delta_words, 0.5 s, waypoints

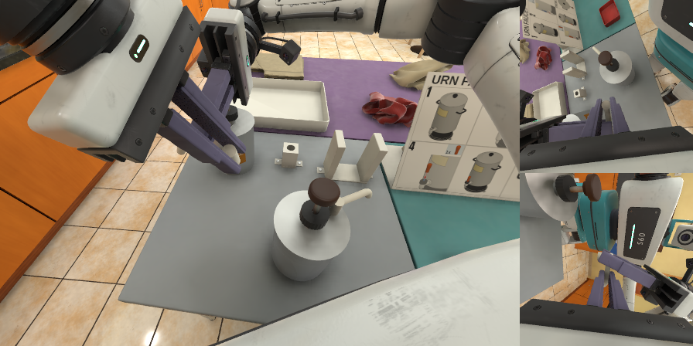R -80 179 200, -25 34 -90, -8 -94 -34, 11. L -37 188 187, 40 88 25, -21 35 -91, 18. Base. Head -17 50. Camera 475, 0 77 64, 100 0 0

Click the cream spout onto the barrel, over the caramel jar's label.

R right 0 open 23 L right 0 close 18 B500500500 E501500
